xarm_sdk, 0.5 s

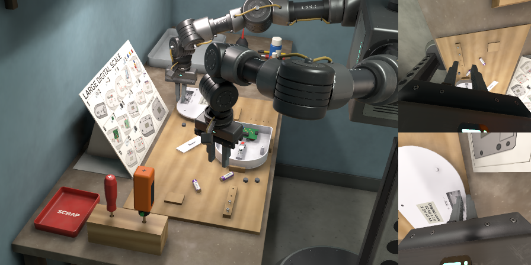R 691 -194 39, 0 0 -100, 100 2 0, 9. L 452 380 199, -5 -13 -99, 93 -36 0, 30. Base. Camera 311 1420 936, 16 -83 -53, -98 -21 5
right.set_servo_cartesian([690.7, -194.1, 38.8, -179.8, -0.1, 90.9])
right.set_gripper_position(66)
left.set_servo_cartesian([451.5, 379.5, 199.3, -180.0, 7.8, 69.1])
left.set_gripper_position(231)
base.move(0.0, 0.0, 0.0)

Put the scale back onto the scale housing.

right.set_servo_cartesian([689.6, -193.8, 55.6, -179.9, -0.1, 90.9])
right.set_gripper_position(0)
left.set_servo_cartesian([451.4, 379.4, 199.4, -180.0, 7.8, 69.1])
base.move(-0.1, 0.0, 0.0)
